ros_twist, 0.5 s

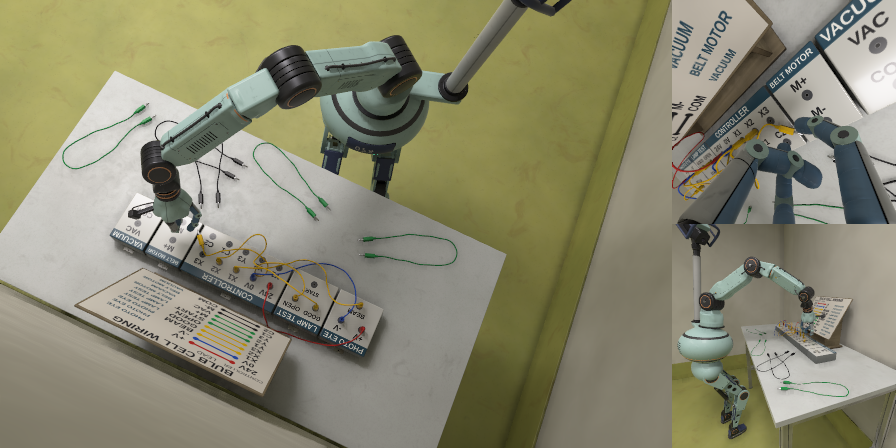R 420 -485 134, 32 11 -94, -95 1 -32, 33, tips 0 28 103, 19 11 147, -19 11 146. Base. Camera 809 -206 1531, -31 8 -95, -9 99 11

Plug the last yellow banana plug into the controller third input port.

twist: {linear: {x: 0.015, y: 0.035, z: -0.007}, angular: {x: -0.21, y: 0.61, z: 0.31}}
gripper: {position: 0.033}
thumb: {thumb_x: 0.000, thumb_y: 0.000, thumb_z: 0.000}
index: {index_x: 0.000, index_y: 0.000, index_z: 0.000}
middle: {middle_x: 0.000, middle_y: 0.000, middle_z: 0.000}
cmd_vel: {linear: {x: 0.000, y: 0.000}, angular: {z: 0.000}}
